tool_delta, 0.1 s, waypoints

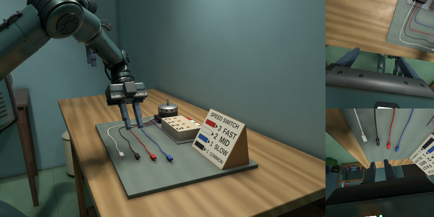R -87 242 708, 25 79 -55, 88 5 48, 24. L -285 98 1065, 0 100 0, 38 0 -93, 110. Base. Camera 354, -1 27 96, 100 3 0

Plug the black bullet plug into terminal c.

R511503520505495515500 L500500500 B500500500
